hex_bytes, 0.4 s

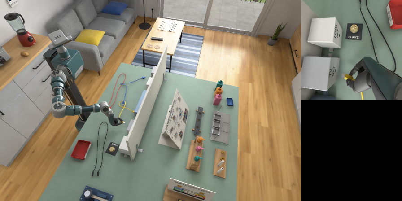R -268 1355 784, 72 65 26, -38 68 -62, 1, tips 16 34 124, 16 56 125, 7 45 63, -10 43 56, -22 42 51. Base. Camera 2289, -1 80 60, 100 1 0

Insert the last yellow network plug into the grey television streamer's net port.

8398CE898C35655A28FF3800800800800800800800800800800800800800800800800800800
